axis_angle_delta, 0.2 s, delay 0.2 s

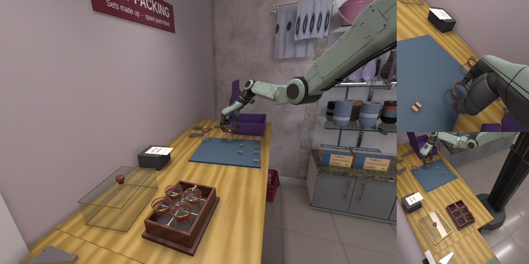R 642 -404 90, 0 0 -100, 94 34 0, 30, tips 20 21 149, 20 88 150, 8 52 90, -13 49 80. Camera 309 581 441, 45 -83 -33, -88 -46 -6

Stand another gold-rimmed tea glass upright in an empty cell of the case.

position: -0.1 4.4 3.8; rotation: -0.02 -0.05 1.00 2.6; gripper: 1.3; thumb: 0.1 1.3 -0.2; index: 0.2 -1.2 -0.2; middle: 0.0 0.0 -0.6; ring: 0.0 0.0 -0.6
